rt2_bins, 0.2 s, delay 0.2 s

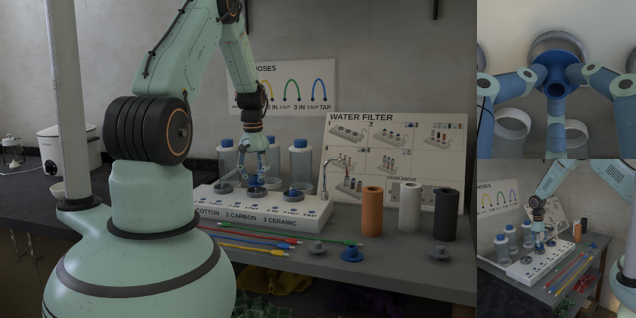R 487 227 103, 1 0 -100, 15 99 0, 20, tips 0 -18 146, 15 9 146, -16 9 146. Base. Camera -372 -605 495, 66 70 -27, 71 -70 -6

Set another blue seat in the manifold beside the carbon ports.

0 128 128 116 128 128 128 246 128 128 128 128 128 128 128 128 128 128 128 128
